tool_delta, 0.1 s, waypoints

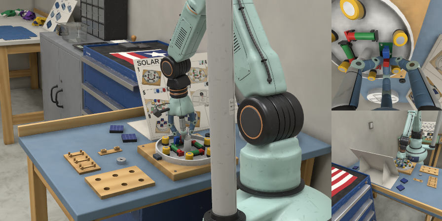R 87 597 1407, 16 99 4, -3 -4 100, 12, tips 0 -17 146, 11 9 146, -10 5 146. Base. Camera 655, 1 34 94, 100 -4 0

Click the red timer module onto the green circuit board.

R494508468501499501521t500485501i514507501m485510501 B501500500
